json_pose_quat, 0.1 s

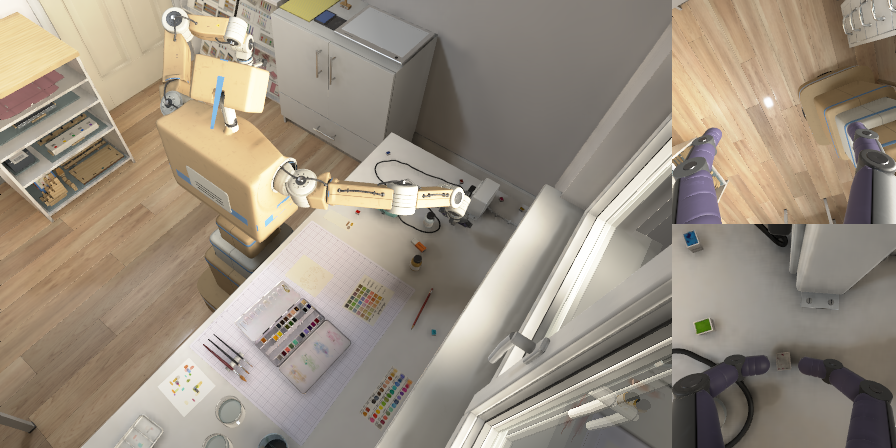R 473 -654 22, 42 2 -91, 4 -100 0, 26, tips 0 -21 130, 0 21 131. L 370 291 192, 0 0 -100, -34 -94 0, 126, tips 0 75 146, 0 -74 147. Base. Camera -565 -837 1406, 45 32 -84, 61 -79 2
{"right": {"position": [0.473, -0.654, 0.022], "rotation": [0.005, -0.976, -0.017, -0.217], "gripper": 0.026, "thumb": [0.000, -0.021, 0.130], "index": [0.000, 0.021, 0.131]}, "left": {"position": [0.370, 0.291, 0.192], "rotation": [0.000, -0.985, 0.174, 0.000], "gripper": 0.126, "thumb": [0.000, 0.075, 0.146], "index": [0.000, -0.074, 0.147]}, "base": [0.000, 0.000, 0.000]}

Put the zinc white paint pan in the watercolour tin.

{"right": {"position": [0.473, -0.654, 0.015], "rotation": [0.005, -0.976, -0.016, -0.217]}}
